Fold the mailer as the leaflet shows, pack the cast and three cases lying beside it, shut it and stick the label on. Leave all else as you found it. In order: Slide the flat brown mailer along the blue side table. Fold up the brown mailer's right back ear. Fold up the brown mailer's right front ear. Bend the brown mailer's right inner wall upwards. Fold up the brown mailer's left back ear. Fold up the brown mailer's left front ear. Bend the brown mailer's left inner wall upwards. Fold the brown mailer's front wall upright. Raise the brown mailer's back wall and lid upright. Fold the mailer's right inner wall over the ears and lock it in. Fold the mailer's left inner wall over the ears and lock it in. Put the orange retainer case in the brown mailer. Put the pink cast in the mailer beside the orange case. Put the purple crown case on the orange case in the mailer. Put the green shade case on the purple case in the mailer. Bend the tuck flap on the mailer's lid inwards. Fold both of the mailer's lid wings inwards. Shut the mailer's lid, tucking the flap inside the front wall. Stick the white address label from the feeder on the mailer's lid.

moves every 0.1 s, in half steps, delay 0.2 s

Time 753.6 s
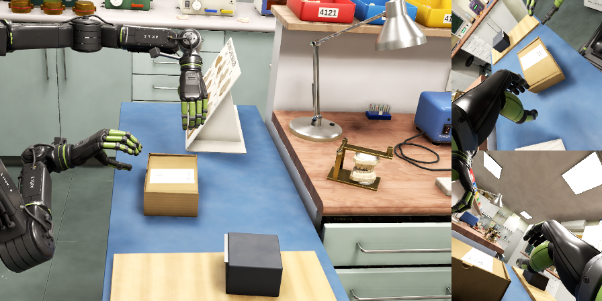C525 R453655558591541504541409502047t515516625i521578625m504577625r487577621l472580609e411669480 L483655625501600508483493598052t515486625i521419626m504420626r488419622l473417609e409605645

R489488473
R490488476
R490486476
R491486474
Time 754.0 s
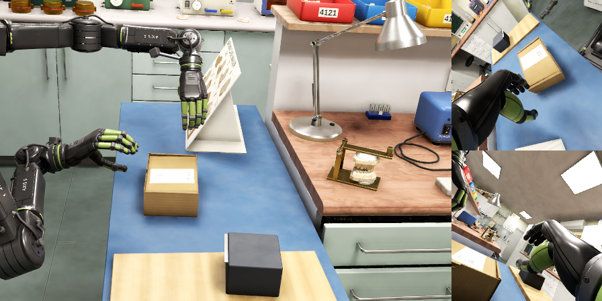C525 R451653553591541504541409502048t515515625i521578625m504578625r487579621l472581609e409668475 L483654625501600508483493598052t515486625i521419626m504420626r488419622l473417609e409605645

R490488476
R494492484
hold
R498498499
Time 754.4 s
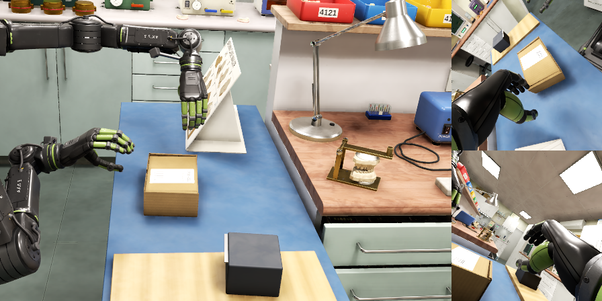C525 R450650548591541504541409502048t515515625i521578625m504578625r487579621l472581609e409668471 L483654625501600508483493598052t515486625i521419626m504420626r488419622l473417609e409605645

hold
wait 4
R497500501
hold
R497498498
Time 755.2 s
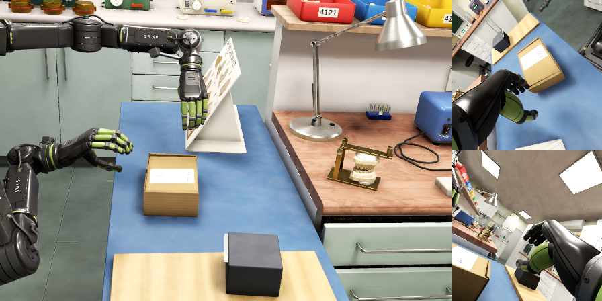C525 R450650548591541504541409502048t515515625i521578625m504578625r487579621l472581609e409668471 L483654625501600508483493598052t515486625i521419626m504420626r488419622l473417609e409605645

hold
hold
hold
hold
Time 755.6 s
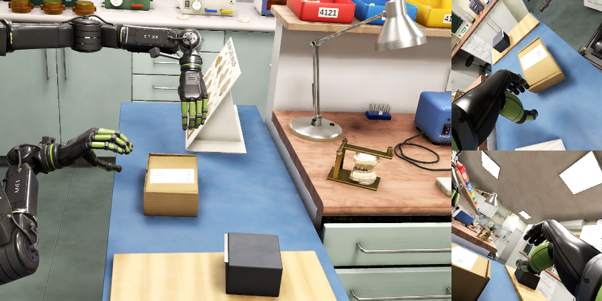C525 R449650548591541504541409502048t515515625i521578625m504578625r487579621l472581609e409668471 L483654625501600508483493598052t515486625i521419626m504420626r488419622l473417609e409605645

hold
hold
hold
hold
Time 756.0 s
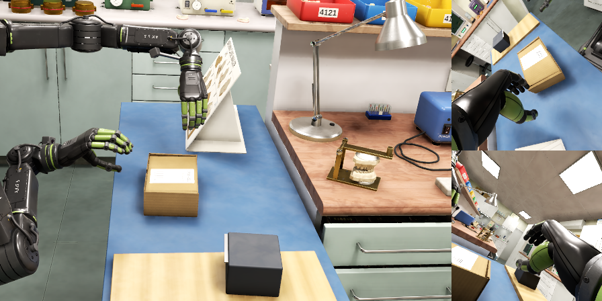C525 R449650548591541504541409502048t515515625i521578625m504578625r487579621l472581609e409668471 L483654625501600508483493598052t515486625i521419626m504420626r488419622l473417609e409605645

done
